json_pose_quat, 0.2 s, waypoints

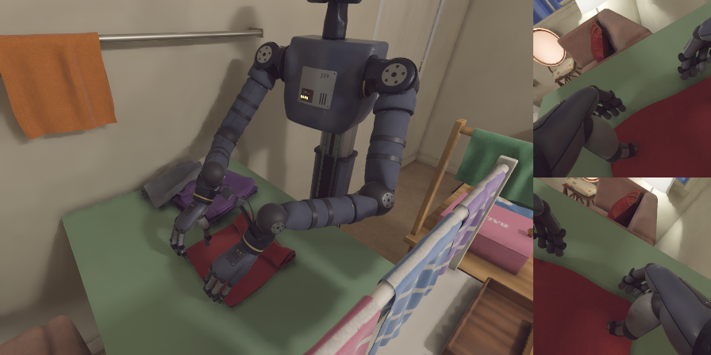R 599 -56 840, 3 20 -98, 99 -17 0, 55, tips 14 12 124, 21 82 125, 4 82 125, -13 82 122, -28 84 110. L 623 88 841, -3 -21 -98, -99 17 0, 55, tips 15 -12 124, 21 -82 125, 4 -82 125, -13 -83 121, -28 -84 109. Base. Camera 918 458 1441, -66 -54 -53, -64 76 3
{"right": {"position": [0.599, -0.056, 0.840], "rotation": [0.068, -0.760, -0.642, -0.079], "gripper": 0.055, "thumb": [0.014, 0.012, 0.124], "index": [0.021, 0.082, 0.125], "middle": [0.004, 0.082, 0.125], "ring": [-0.013, 0.082, 0.122], "little": [-0.028, 0.084, 0.110]}, "left": {"position": [0.623, 0.088, 0.841], "rotation": [0.080, 0.641, -0.760, 0.070], "gripper": 0.055, "thumb": [0.015, -0.012, 0.124], "index": [0.021, -0.082, 0.125], "middle": [0.004, -0.082, 0.125], "ring": [-0.013, -0.083, 0.121], "little": [-0.028, -0.084, 0.109]}, "base": [0.000, 0.000, 0.000]}

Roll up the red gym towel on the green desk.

{"right": {"position": [0.600, -0.056, 0.818], "rotation": [0.064, -0.759, -0.642, -0.085], "thumb": [0.015, 0.013, 0.124], "index": [0.021, 0.081, 0.125], "middle": [0.004, 0.080, 0.125], "ring": [-0.013, 0.081, 0.122]}, "left": {"position": [0.621, 0.087, 0.819], "rotation": [0.076, 0.641, -0.760, 0.072], "thumb": [0.015, -0.014, 0.124], "index": [0.021, -0.081, 0.125], "middle": [0.004, -0.080, 0.125], "ring": [-0.013, -0.082, 0.121]}}
